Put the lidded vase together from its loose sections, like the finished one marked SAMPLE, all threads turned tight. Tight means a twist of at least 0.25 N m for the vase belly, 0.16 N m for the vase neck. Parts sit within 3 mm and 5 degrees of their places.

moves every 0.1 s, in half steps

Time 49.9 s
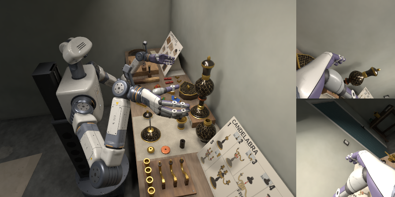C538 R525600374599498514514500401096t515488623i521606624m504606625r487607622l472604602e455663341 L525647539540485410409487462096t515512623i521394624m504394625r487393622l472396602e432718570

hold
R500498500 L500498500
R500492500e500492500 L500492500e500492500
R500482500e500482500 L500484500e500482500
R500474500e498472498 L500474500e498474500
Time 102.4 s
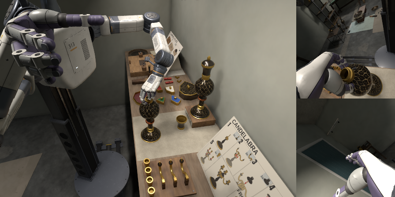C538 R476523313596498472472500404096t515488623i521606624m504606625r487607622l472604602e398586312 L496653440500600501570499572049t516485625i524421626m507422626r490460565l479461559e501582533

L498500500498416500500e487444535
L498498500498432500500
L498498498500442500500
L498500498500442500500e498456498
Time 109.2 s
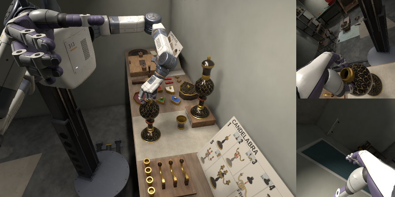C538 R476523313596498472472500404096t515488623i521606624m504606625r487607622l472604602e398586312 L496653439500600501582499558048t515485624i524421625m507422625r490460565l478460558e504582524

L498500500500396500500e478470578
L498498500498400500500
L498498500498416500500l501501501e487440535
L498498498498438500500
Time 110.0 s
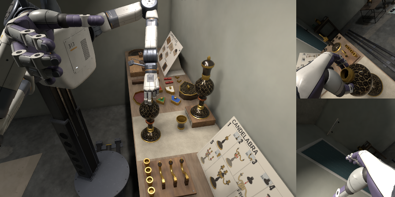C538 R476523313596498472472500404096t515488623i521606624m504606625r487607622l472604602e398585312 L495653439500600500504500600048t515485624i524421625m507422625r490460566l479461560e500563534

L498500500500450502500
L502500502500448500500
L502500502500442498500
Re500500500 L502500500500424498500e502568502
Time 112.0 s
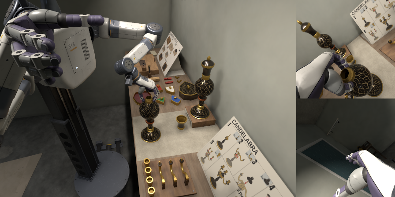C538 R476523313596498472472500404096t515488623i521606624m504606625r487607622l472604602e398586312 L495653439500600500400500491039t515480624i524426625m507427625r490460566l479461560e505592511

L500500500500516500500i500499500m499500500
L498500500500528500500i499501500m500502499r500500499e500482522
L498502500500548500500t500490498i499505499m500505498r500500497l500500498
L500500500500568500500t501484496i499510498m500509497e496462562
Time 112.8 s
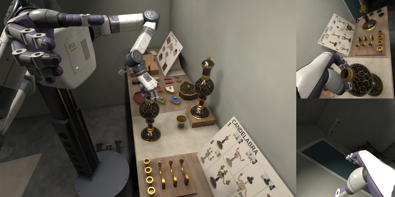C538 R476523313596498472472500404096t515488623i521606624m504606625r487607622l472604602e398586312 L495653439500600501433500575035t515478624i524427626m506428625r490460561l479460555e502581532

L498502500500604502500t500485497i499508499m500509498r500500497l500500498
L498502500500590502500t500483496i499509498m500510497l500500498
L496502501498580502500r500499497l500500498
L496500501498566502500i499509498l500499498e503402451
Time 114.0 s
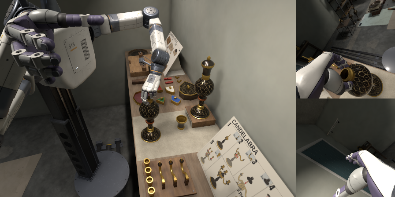C538 R476523313596498471471500404096t515488623i521606624m504606625r487607622l472604602e398586312 L495653439500600500558500582035t515478624i524428625m506428625r490457556l478458551e501577534

L500502500500610500500t501486497i499507499m500508498
L500500500500612500500t500488497m500507498e522528412
L500500500500614500500t500487497
L500502500500614500500t500485497i499508498m500508498e515504399
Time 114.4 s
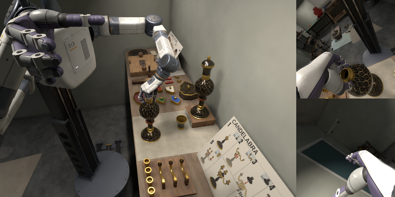C538 R476523313596498471471500404096t515488623i521606624m504606625r487607622l472604602e398585312 L495653439500600499598500520035t515478624i524428626m506428625r490457556l478458551e505583519

L500500500502614500500t500487497i499507498
L500500500502614498500t500485497e505480401
L500500500502614498500t501483496i499508498m500509497e500474406
L500500500502606500500t501482496
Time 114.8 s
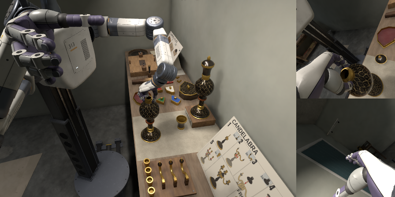C538 R476523313596498471471500404096t515488623i521606624m504606625r487607622l472604602e398586312 L495653439500600500584500446035t515478624i524428625m506429625r490457556l478458551e506581500

L500500500502594500500e494482440
L500500502500564498500
L500500502500532498500
hold
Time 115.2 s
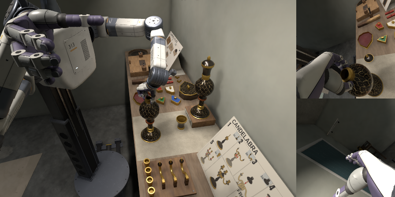C538 R476523313596498471472500404096t515488623i521606624m504606625r487607622l472604602e398586312 L495653439500600500558500419035t515478624i524428625m506429625r490457556l478458551e505579492

Lt499488497i499506499m501506498
hold
Lt499491498i499505499m501505499
L500500500500496500500t500497500i500501500m500502500
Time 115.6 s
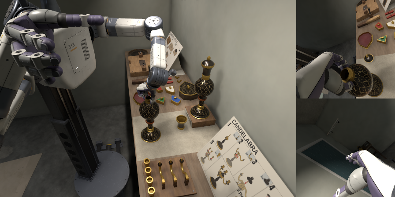C538 R476523313596498472472500404096t515488623i521606624m504606625r487607622l472604602e398586312 L495653439500600500558500419036t515479624i524428625m506428625r490457556l478458551e505579492

L500500500500486500500t501501500i500499500m499499500
L500500500500462500500t501503500i500496500m499497500
L502500502500434500500t501505500i500494500m500494500e505508534
L502500502500412500500t500505500i500495500r500501502l500501501
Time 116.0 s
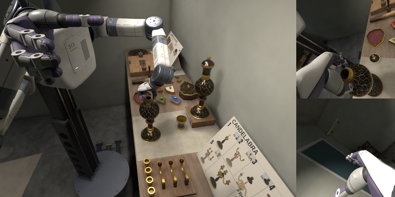C538 R476523313596498472472500404096t515488623i521606624m504606625r487607622l472604602e398586312 L495653439500600500581500441045t515483624i524423625m506424625r490457556l478458551e506580495

L502500502500400500500t500503500i500498500r500502506l500502505e504508571
L500500502500394500500r500502504l500502504
L500498502500394500500r500502506l501501506e497504588
L498500502498394500500r500501505e492498595
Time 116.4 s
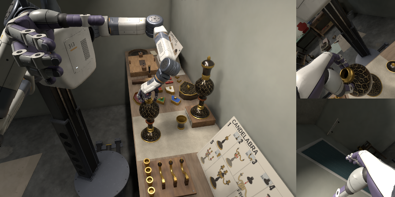C538 R476523313596498472472500404096t515488623i521606624m504606625r487607622l472604602e398586312 L496653439500600501600500509048t515485624i524422625m506422625r490460562l478461557e506582510

L498498502498394500500r500501505l501500504
L498500502498394500500r500500502e482490595
L500498502498394500500r500500501
L500500500500396500500e480466573
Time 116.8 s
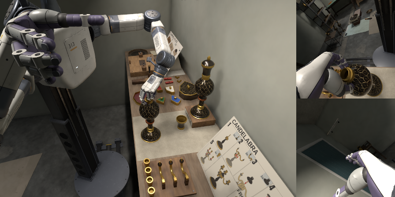C538 R476523313596498472472500404096t515488623i521606624m504606625r487607622l472604602e398585312 L496653440500600500569500573048t515485624i524422625m506422625r490460566l479461559e503580528

L498500500500402500500
L498498498498420500500e487438529
L498500498498438500500
L500500498500448500500
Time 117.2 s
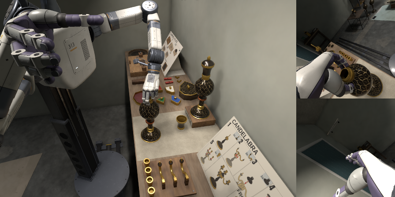C538 R476523313596498472472500404096t515488623i521606624m504606625r487607622l472604602e398586312 L495653440500600500523500597048t515485624i524422625m506422625r490460566l479461559e500569535

L500500500500450500500e497450493
L498500500500452500500e497482505
L496500501500450500500
L498500500500448500500
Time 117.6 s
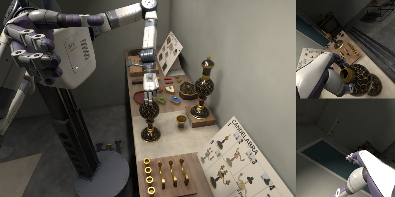C538 R476523313596498472472500404096t515488623i521606624m504606625r487607622l472604602e398586312 L495653440500600500490500600048t515485624i524422625m506422625r490460566l479461559e500565535

L502500500500446500500
L502500500500436500500
L502500498500418500500e503570493
L502500498500400498500
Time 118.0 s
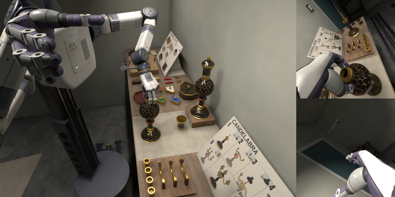C538 R476523313596498472472500404096t515488623i521606624m504606625r487607622l472604602e398586312 L495654440499600501453499588048t515485624i524422625m506422625r490460566l479461559e499578539

L502498498500392498500e522554435
L500500498500392500500
L501500496500394500500
L500502498502400500500e517542399
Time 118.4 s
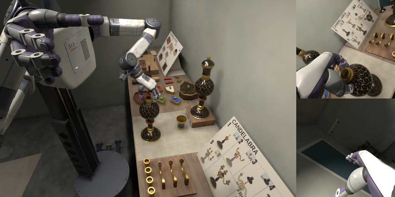C538 R476523313596498471471500404096t515488623i521606624m504606625r487607622l472604602e398586312 L495653439499600499406500534048t515485624i524422625m506422625r490460566l479461559e503589524

L500500498502412500500
L498500500502436500500e505516430
L496502501502468500500
L500500500502490500500
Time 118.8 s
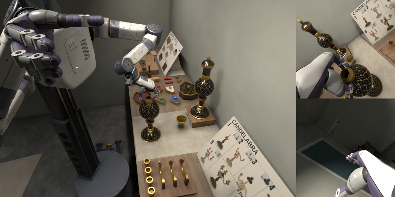C538 R476523313596498471471500404096t515488623i521606624m504606625r487607622l472604602e398585312 L495653439501600499401500489048t515485624i524422625m506422625r490460566l479461559e505593511

hold
hold
L500500500500504500500t500495500i499505500m500505500
L500500500500506500500
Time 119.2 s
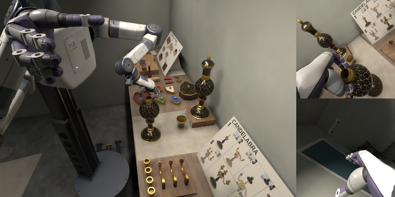C538 R476523313596498472472500404096t515488623i521606624m504606625r487607622l472604602e398585312 L495653439500600500401500489046t515484624i524423625m506423625r490460566l479461559e505593511

L500500500500508500500t500495500i500505500m500505500
L500500500500510500500t500496500i500504500m500505500
L498502500500520500500t500496500i500501500m500501500
L498502500500532500500t500498500i500501500m500502499e501480526
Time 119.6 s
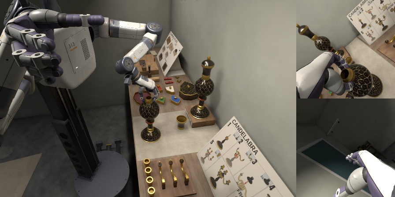C538 R476523313596498472472500404096t515488623i521606624m504606625r487607622l472604602e398585312 L495653439500600500400500500038t516480624i524427625m506427626r490460566l479461559e505592513

L498502500500552500500t500491498i499504499m500505498r500500498l500500499
L500500500500572500500t500485496i499508498m500509497r500500497l500500497
L500500502500592500500t500485497e485460591
L501500504500606500500t499488498r500500497l501499497
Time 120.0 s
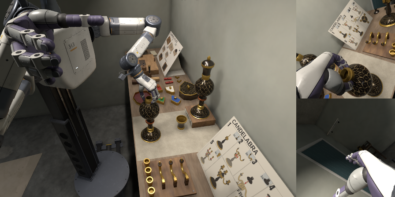C538 R476523313596498472472500404096t515488623i521606624m504606625r487607622l472604602e398586312 L495654439500600500409500541035t516478624i523428625m506428625r490460563l479461557e503586525

L501500504500612500500t499486497r500500497e475444590
L500500502500610502500t499484497i499508499m500509498l501499498
L500500502500598502500r500500497l500500498e488426531
L500500502498586502500t499485496l500500498
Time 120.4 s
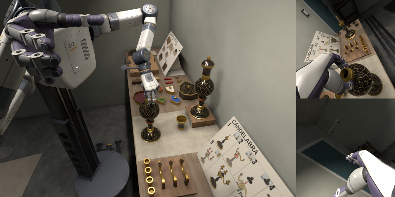C538 R476523313596498472472500404096t515488623i521606624m504606625r487607622l472604602e398585312 L495654439500600501461499592035t516477624i524428625m506427625r490460560l479460554e500574537

L498500502498576502500m500510497r500499497l500500498
L500500500498562500500
L502500500500546500500l500499498e503434455
L504500499500540500500t500487498i500507499m500508498r499499499e503486485
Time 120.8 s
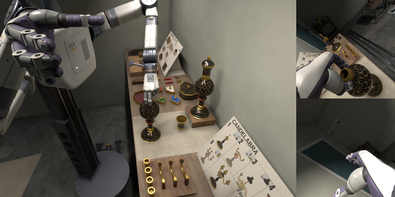C538 R476523313596498471471500404096t515488623i521606624m504606625r487607622l472604602e398586312 L495654439500600500506500600035t515478624i523428625m506428625r490459557l479459552e500558531

L504500499500538500500t500490498i500505499m500506498
L502500502500540500500t499488498r500499499e502572532
L502500502500550500500t499485497i499506499m500507498r500499499e502594530
L502500502500572500500t499486497e506604511
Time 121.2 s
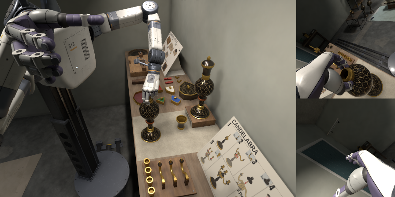C538 R476523313596498472472500404096t515488623i521606624m504606625r487607622l472604602e398585312 L495654439500600500536500593035t516478624i524428625m506427625r490458556l478459551e501569534

L502500500500592500500t499486497r500499499
L502500500500606500500t499484496i499508498m500509497
L502500498500612500500
L502500498500616500500e522516404
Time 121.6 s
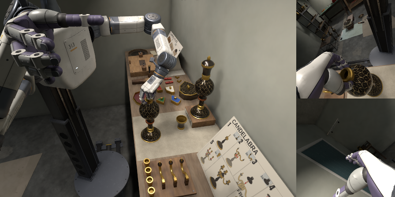C538 R476523313596498471471500404096t515488623i521606624m504606625r487607622l472604602e398586312 L495654439500600500588500547035t516478624i524428625m506428625r490457556l478459551e503583526

L502500498500616500500
L502500498500614500500e513496398
L500500498502614498500
L500500498502614498500e502478398
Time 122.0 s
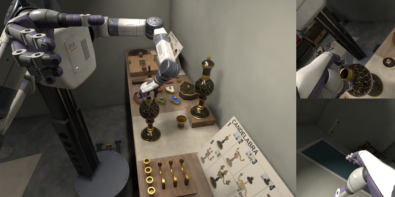C538 R476523313596498471471500404096t515488623i521606624m504606625r487607622l472604602e398586312 L496654439500600499596500472035t516478624i524428625m506428625r490457556l478459551e506583507

L500500498502610498500
L500500498502600498500e496478425
L498500498502582498500
L498500498502550498500
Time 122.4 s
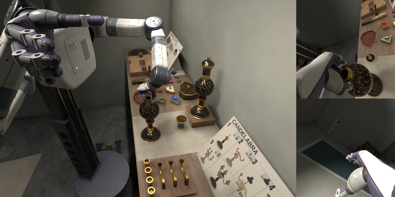C538 R476523313596498471471500404096t515488623i521606624m504606625r487607622l472604602e398586312 L495654439500600500565500424035t516478624i524428625m506428625r490457556l478459551e505580493

hold
L500500500
hold
Lt499485496m500508498
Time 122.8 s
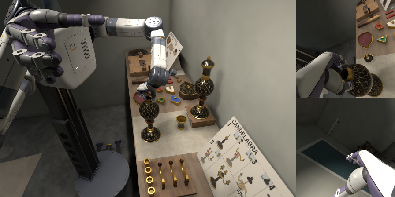C538 R476523313596498472472500404096t515488623i521606624m504606625r487607622l472604602e398586312 L496654439500600500558500419035t516478624i524428625m506428625r490457556l478459551e505580492

L500500498500498500500t499493498i500503499m500504499
L500500498500494500500t500501500i500499500m500499500
L500498500500476500500t500502500i500498500m500498500
L500498500500448500500t500504500i500496500m500496500e503504528
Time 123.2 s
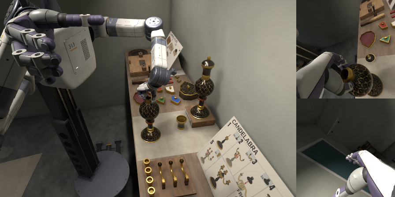C538 R476523313596498472472500404096t515488623i521606624m504606625r487607622l472604602e398586312 L495653439500600500567500426039t516480624i524426625m506426625r490457556l478459551e505580492

L500500500500422500500t500504500i500496500m500496500
L500500502500404500500e504510564
L501500504500396500500t500502500r500502502l500501501
L503500504500394500500r500501504l500501503e499504588
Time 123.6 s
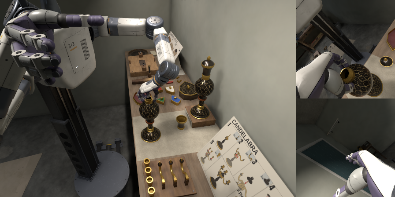C538 R476523313596498472472500404096t515488623i521606624m504606625r487607622l472604602e397585312 L496653439500600500598500482046t516484624i524423625m506422625r490458557l478459551e506582504

L500500502500396500500r500503505l501503504
L498500502500394500500t499501500i500499500r500501506l501501505e490496594
L498500500498394500500
L500500502498394498500r500499503l500500502e481478591
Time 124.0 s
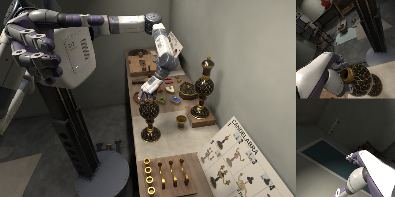C538 R476523313596498472472500404096t515488623i521606624m504606625r487607622l472604602e397585312 L496654439500600500586500552047t515484624i524422625m506422625r490460563l479461557e504582522

L500498502500396498500r500500502l500500502
L498498502500398500500r500500502
L498498498498410500500l500500502e484450544
L498500498498428500500r500500501e491434516
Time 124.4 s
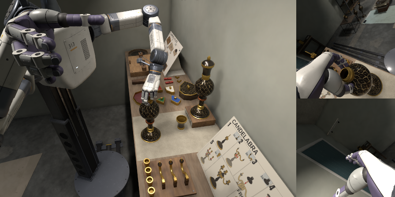C538 R476523313596498472472500404096t515488623i521606624m504606625r487607622l472604602e398586312 L496653440500600500536500593048t515485624i524422625m506422625r490460565l479461559e501574535

L500498498498442500500
L498500500500448500500e496448491
L498500500500450500500e496478501
L498500500500448502500
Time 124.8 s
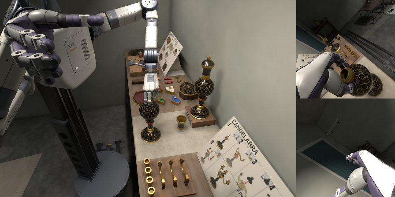C538 R476523313596498472472500404096t515488623i521606624m504606625r487607622l472604602e398586312 L495654439500600500506500600048t515485624i524422625m506422625r490460566l478461559e500564534

L500500500500446500500
L500500500500446500500
L502500500500438500500
L502500500500420500500
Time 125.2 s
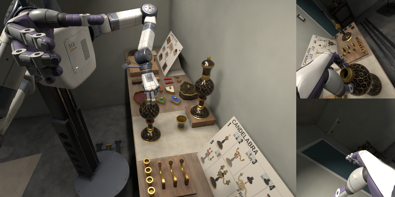C538 R476523313596498472472500404096t515488623i521606624m504606625r487607622l472604602e398586312 L495654440499600501469499595048t515485624i524422625m506422625r490460566l478461559e499574539

L502500498500402498500e511568471
L499500496500394498500
L501498496500392498500
L500500498500392500500e522550402
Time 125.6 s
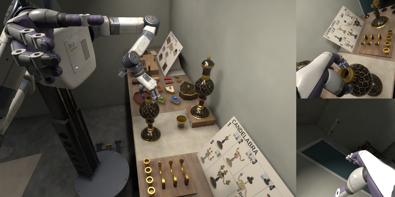C538 R476523313596498471471500404096t515488623i521606624m504606625r487607622l472604602e398586312 L495653439500600499411500546048t515485624i524422625m506422625r490460566l478461559e502587530

L500502498500396500500
L500502498502410500500e510538406
L498502498502432500500e508516425
L498500500502462500500
